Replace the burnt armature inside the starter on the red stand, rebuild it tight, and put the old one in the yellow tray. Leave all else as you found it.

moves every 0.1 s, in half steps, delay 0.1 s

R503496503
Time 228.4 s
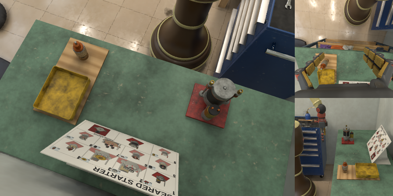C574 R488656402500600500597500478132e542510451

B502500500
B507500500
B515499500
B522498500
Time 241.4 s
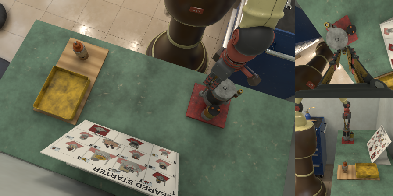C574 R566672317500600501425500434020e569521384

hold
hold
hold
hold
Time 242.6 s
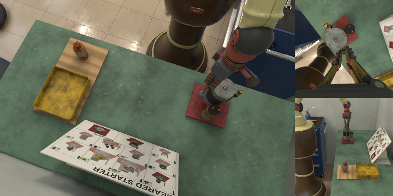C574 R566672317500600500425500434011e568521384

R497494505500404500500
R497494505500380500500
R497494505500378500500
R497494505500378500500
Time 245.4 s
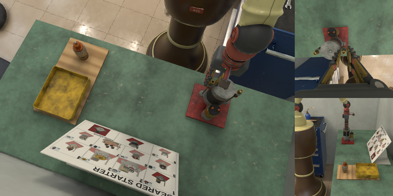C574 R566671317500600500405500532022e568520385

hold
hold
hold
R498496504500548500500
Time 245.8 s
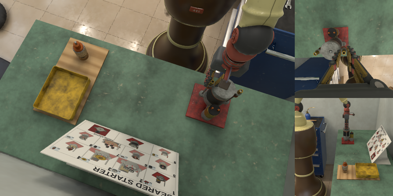C574 R566671317500600500405500532022e568521385

R498496504500596500500
R499496501500620500500
R499498501500622500500
R499498501500622500500
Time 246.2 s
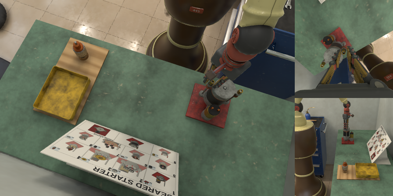C574 R566671317500600500454500589022e568521384

R497498503499622499500
R497496503499622499500
R497496505500622500500
R498496504500622500500
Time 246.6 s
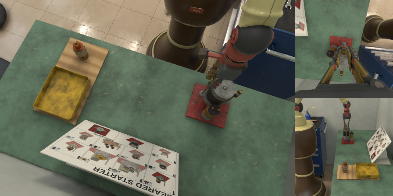C574 R566671317500600500528500596022e568521385

R499496501500622500500
R499496501499622499500
R497496503499622499500
R497498505500622500500
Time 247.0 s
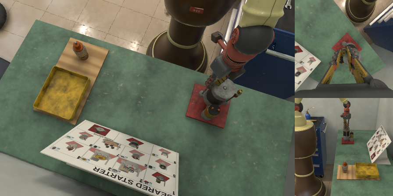C574 R565671317500600500596500530022e568521385

R498498504500622500500
R500496503499620499500
R500496503499620499500
R498496504499622499500
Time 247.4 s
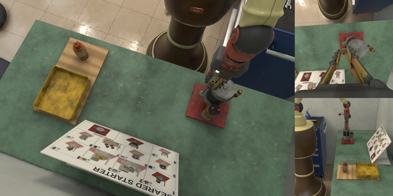C574 R565671317500600500584500446022e568521385

R498498504500622500500
R500496503500622500500
R500496503499622499500
R500496503499622499500
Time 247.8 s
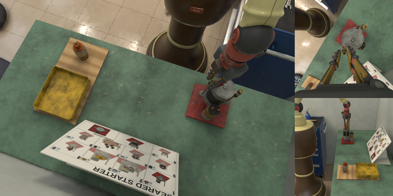C574 R566671317499600500513500401022e569521385

R498498504499622499500
R499498501499622499500
R499496501500614500478
R499496501500572500500
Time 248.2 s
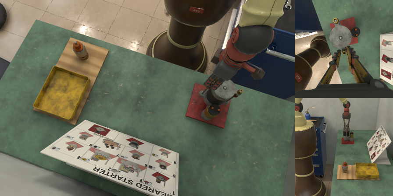C574 R566671317500600500433500426022e568521385

R500496503500528500500
R498496504
hold
hold
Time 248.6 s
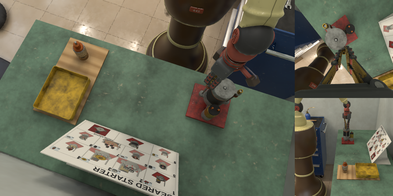C574 R566671317500600500424500434012e569521385

hold
hold
hold
hold
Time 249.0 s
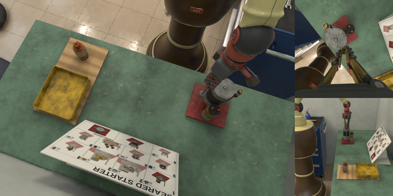C574 R566671317500600500425500434011e569521385

R498496504500452500500
R498496504500402500500
R498496504500380500500
R498496504500378500500
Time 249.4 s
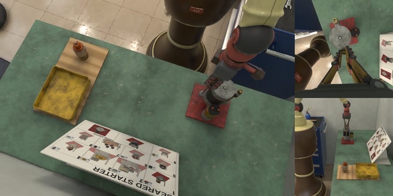C574 R566671317500600500469500405011e568521385

R497496505501378501500
R497496505501376501500
R497496505501376501500
R497496505500378500500
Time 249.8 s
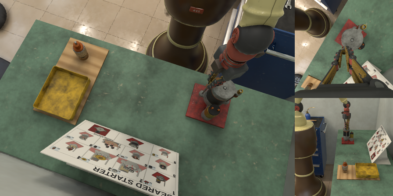C574 R566671317500600500553500415011e568520385

R498496504501378501500
R498496504501378501500
R498496504501378501500
R498496504501378501500
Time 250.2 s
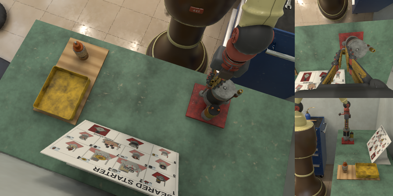C574 R565671317500600500599500486011e568520385

R498496504501378501500
R498496504501378501500
R498496504501378501500
R498496504501376501500
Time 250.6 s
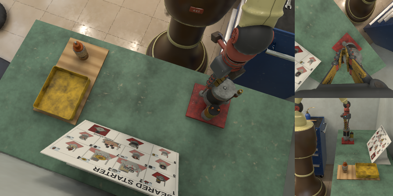C574 R566671317500600500574500567011e568521385

R498496504501376501500
R498496504501378501500
R498496504500378500500
R498496504500378500500
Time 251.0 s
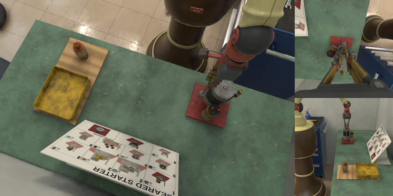C574 R566671317500600500496500600011e568521385

R500496506501378501500
R500496506501378501500
R500496506500378500500
R497496505500386500514
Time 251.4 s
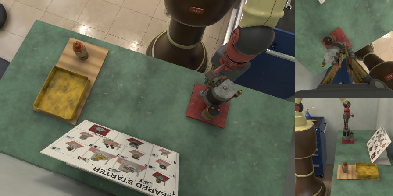C574 R566671317500600500421500562011e568521385

R497496505500426500511
R498496504500470500500
hold
hold
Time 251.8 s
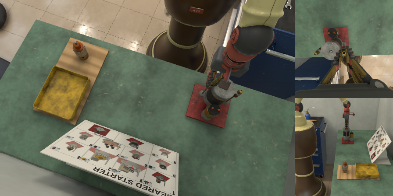C574 R566671317500600500405500532012e568521385

R498496504
hold
hold
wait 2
R498496504500548500500
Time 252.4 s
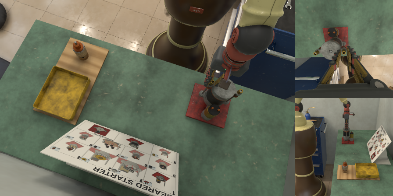C574 R566671317500600500405500533022e568521385

R497496503500596500500
R499496501500620500500
R499498501500622500500
R500498503500622500500
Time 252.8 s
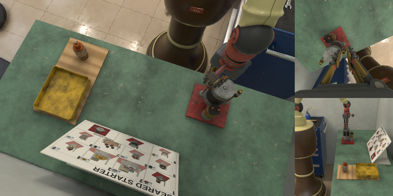C574 R566671317500600500436500577022e568521385

R497498503500622500500
R497496503500622500500
R497496503499622499500
R498496504499622499500
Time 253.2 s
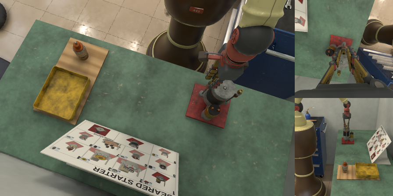C574 R565671317500600501518499598022e568521385

R498496504500622500500
R498496504500622500500
R499496501500620500500
R497498503500620500500
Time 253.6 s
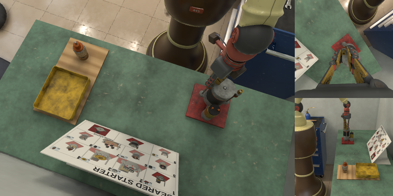C574 R565671317500600500592500540022e568521385

R497498503500622500500
R498498504499622499500
R500496503499622499500
R498496504499622499500
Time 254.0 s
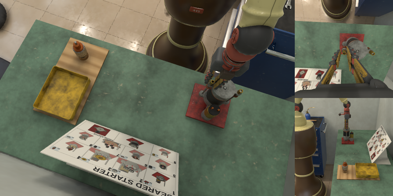C574 R565671317500600500590500456022e568521385

R500496503500622500500
R500496503500622500500
R500496503500622500500
R498496504499622499500
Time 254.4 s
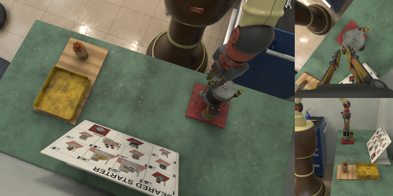C574 R566671317499600500523500403022e568521385

R498496504499620499500
R500496503499620499500
R500498503500614500478
R499498501500574500500
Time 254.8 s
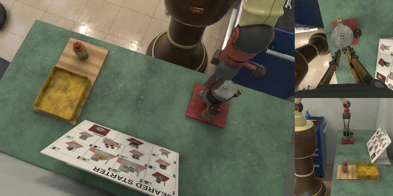C574 R566671317500600500441500419022e568521385

R499496501500530500500
hold
hold
hold
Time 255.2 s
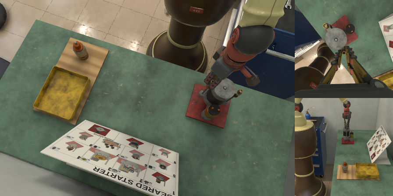C574 R566671317500600500424500435013e568521385

hold
hold
hold
hold
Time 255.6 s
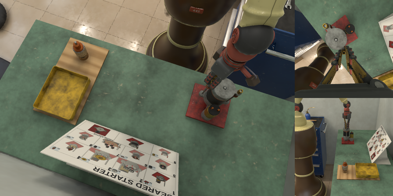C574 R566671317500600500424500435012e568521385

R498496504500450500500
R498496504500402500500
R498496504500380500500
R498496504500378500500
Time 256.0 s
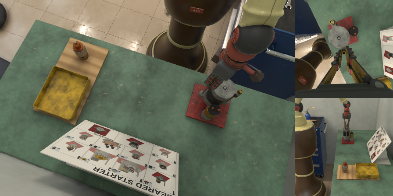C574 R566671317500600500459500409012e568520385

R498496504500378500500
R498496504501378501500
R498496504501378501500
R497496505500378500500
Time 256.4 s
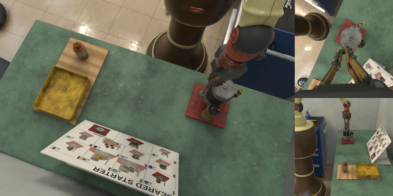C574 R565671317500600500533500406012e568520385

R497496505500378500500
R497496505501376501500
R497496505501376501500
R497496505501378501500
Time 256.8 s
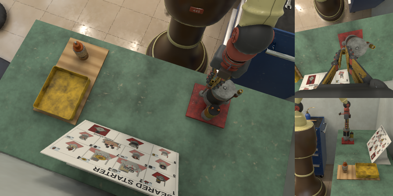C574 R566671317500600500597500476012e568520385

R497496505501378501500
R497496505501378501500
R497496505501378501500
R497496505501378501500
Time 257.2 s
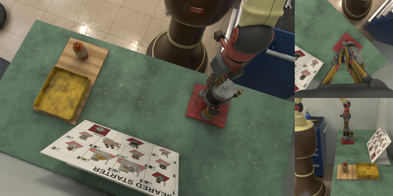C574 R566671317500600500581500558012e568520385

R497496505500376503500
R497496505500376503500
R498496504500378503500
R498496504501378501500
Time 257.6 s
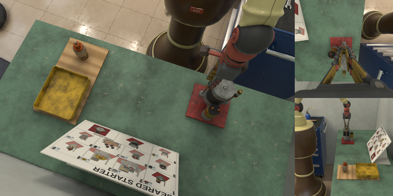C574 R566671317500600500507500600012e568520385

R498496504501378501500
R498496504500378500500
R498496504500378500500
R498496504500386500514
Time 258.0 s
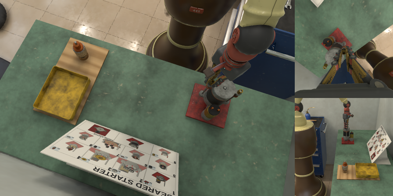C574 R566671317500600500428500570012e568520385

R498496504500426500510
R498496504500470500500
hold
hold
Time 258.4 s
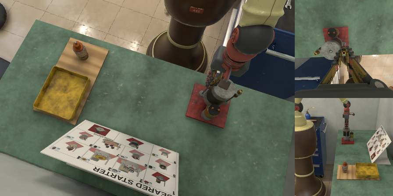C574 R566671317500600500405500532012e568520385

hold
hold
hold
hold
hold
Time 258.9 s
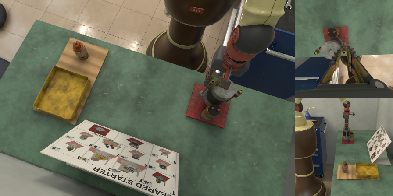C574 R566671317500600500405500532022e568520385

R497496503500548500500
R497496503500596500500
R499498501500620500500
R499498501500622500500
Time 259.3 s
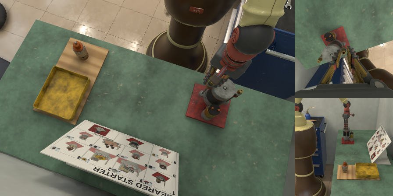C574 R566671317500600501436500577022e568521385

R499498501500622500500
R497496503499622501500
R498496504499622501500
R498496504499622499500
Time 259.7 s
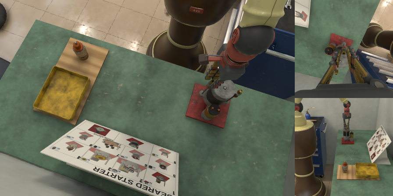C574 R566671317499600500518500598022e569521385

R498496504499622499500
R497496503499622499500
R497498503500622500500
R497498503500622500500
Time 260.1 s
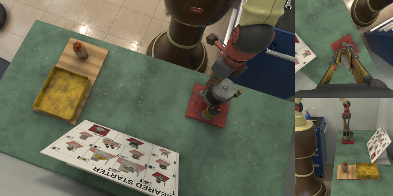C574 R565671317500600500587500550022e568520385

R500496503500622500500
R500496503499622499500
R498496504499620499500
R498496504499620499500
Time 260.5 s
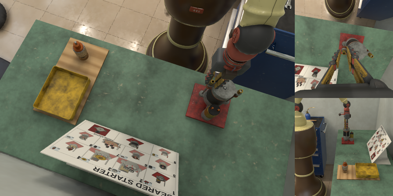C574 R565671317500600500594500466022e568520385

R498496504499622499500
R500498503500622500500
R500498503500622500500
R499496501499622499500
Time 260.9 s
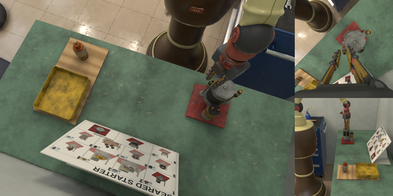C574 R566671317499600500534501406022e569521385

R497496503499622499500
R498496504499622499500
R500496503500622500500
R500496503500614500478
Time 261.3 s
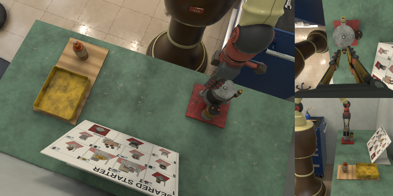C574 R566671317500600500449500414022e568520385

R499496501499572499500
R500498503499528499500
hold
hold
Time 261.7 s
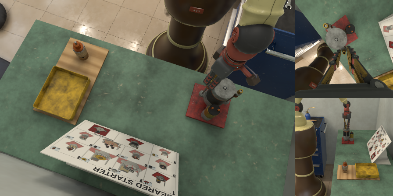C574 R566671317500600500425500434017e568521385

R497496503
R498496504
hold
hold
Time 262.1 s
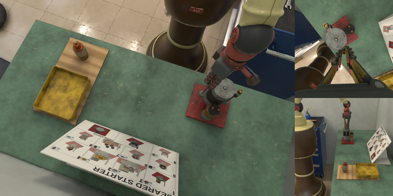C574 R566671317500600500425500434012e568520385

hold
hold
hold
R498496504500452500500
R498496504501404501500
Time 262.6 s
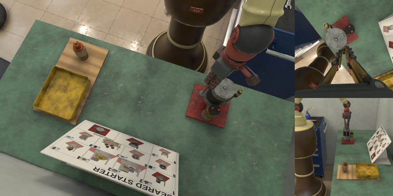C574 R566671317500600500426500432011e568520385

R498496504501382501500
R498496504500380500500
R498496504500378500500
R498496504500378500500
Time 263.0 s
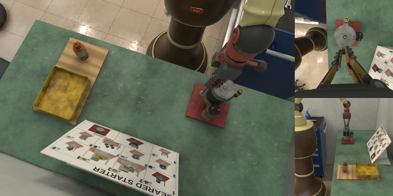C574 R566671317500600500500500400011e568520385

R498496504501378501500
R498496504501380501500
R498496504501380501500
R498496504500378500500
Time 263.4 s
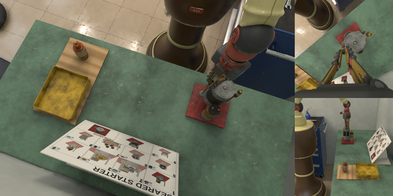C574 R565671317500600500576500435011e568520385

R498496504501378501500
R498496504501378501500
R498496504501378501500
R497496505501380501500
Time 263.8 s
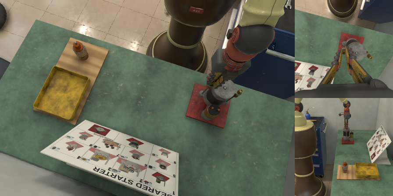C574 R566671317500600500599500516011e568520385

R497496505501380501500
R497496505501378501500
R497496505501378501500
R498496504501378501500
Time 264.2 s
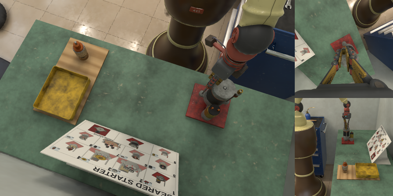C574 R566671317500600500561500579011e568520385

R498496504501378501500
R498496504500378503500
R497496505499380501500
R498496504500380500500
